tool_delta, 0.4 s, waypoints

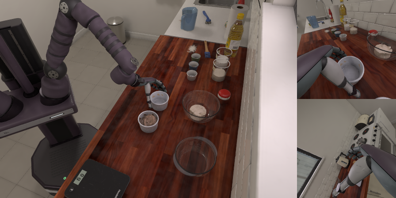R -578 445 432, 100 5 1, 0 18 -98, 114, tips 15 -24 137, 21 109 141, 4 109 141, -13 110 136, -28 111 118. L 8 780 738, 41 87 -29, -58 0 -82, 114, tips 15 24 137, 21 -110 141, 4 -108 141, -13 -109 136, -28 -108 120. Camera 837, -4 73 68, 100 5 0

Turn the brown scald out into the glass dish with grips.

R500500499500500500500 L506560434503506495500t500501499i500499500m500499499r500499500l500496499
